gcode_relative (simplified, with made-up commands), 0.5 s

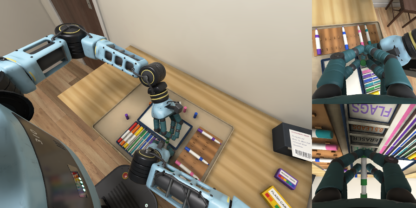R 351 -52 831, 49 15 -86, -29 96 0, 0, tips 19 -7 130, 19 6 130, -19 12 132, -19 -13 132. L 388 -52 935, -18 -62 -76, -98 7 18, 0, tips 19 7 130, 19 -6 130, -19 -15 131, -19 11 132. Base. Camera 225 -176 1431, 35 43 -83, 75 -67 -3

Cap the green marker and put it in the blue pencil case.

T1 G91 G1 X-0.3 Y-0.5 Z-1.7
T2 G91 G1 X-1.5 Y-0.3 Z-9.8
